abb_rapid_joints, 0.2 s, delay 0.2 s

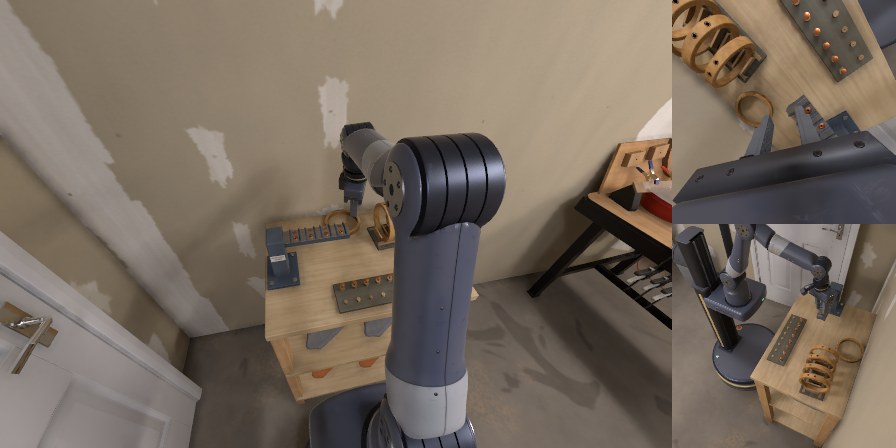R joints 0 30 71 -4 70 -67, 576 -13 247, 15 -6 -99, -91 38 -16, 34. Torso joints 539. Base. Head -10 43. Camera 23 140 711, 72 -12 -68, -17 -99 0
MoveAbsJ [0.1,30.4,71.1,-3.5,69.9,-66.8], vmax, fine, tool0;
g_MoveTo 33.5;
Set_torso [539.5];
Set_base [0.0,0.0,0.0];
Set_head [-9.7,42.9];

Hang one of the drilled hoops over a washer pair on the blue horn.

MoveAbsJ [3.8,35.4,61.9,-3.8,76.7,-54.2], vmax, fine, tool0;
g_MoveTo 34.0;
Set_base [0.2,0.2,0.0];
